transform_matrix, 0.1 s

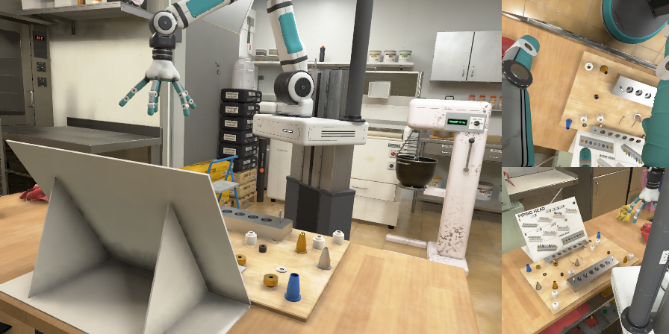R 533 -32 309, 0 0 -100, 0 100 0, 158, tips 0 -90 147, 113 -37 129, 53 73 147, -53 73 147, -113 -37 129. Base. Camera 830 1071 361, -48 -85 -19, -87 48 6
matrix: -1.000 0.000 -0.003 0.533 0.000 1.000 -0.002 -0.032 0.003 -0.002 -1.000 0.309; gripper: 0.158; thumb: 0.000 -0.090 0.147; index: 0.113 -0.037 0.129; middle: 0.053 0.073 0.147; ring: -0.053 0.073 0.147; little: -0.113 -0.037 0.129
base: 0.000 0.000 0.000

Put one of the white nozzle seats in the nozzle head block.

matrix: -1.000 0.009 -0.004 0.533 0.009 1.000 -0.002 -0.031 0.004 -0.002 -1.000 0.302; thumb: 0.000 -0.088 0.147; index: 0.114 -0.037 0.128; middle: 0.052 0.071 0.147; ring: -0.052 0.071 0.147; little: -0.114 -0.037 0.128
